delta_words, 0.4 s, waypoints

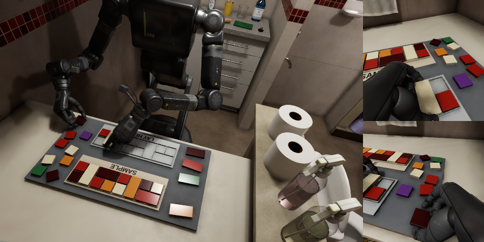R -357 689 620, 55 82 -16, -29 0 -96, 26, tips 15 19 124, 15 75 125, 6 43 74, -10 41 66, -21 39 60. L -201 678 532, -55 82 15, 26 0 97, 49, tips 15 -3 124, 15 -90 125, 6 -44 67, -10 -41 60, -21 -40 54. Base. Camera 1515, 8 72 69, 99 -11 0

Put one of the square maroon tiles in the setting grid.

R down 1 tipright 1 close 5t500504500i500495500m500500500l499500499 L right 0 tipaway 0 close 15t500499500i500502500m500500500r500500500l500500500 B500501500
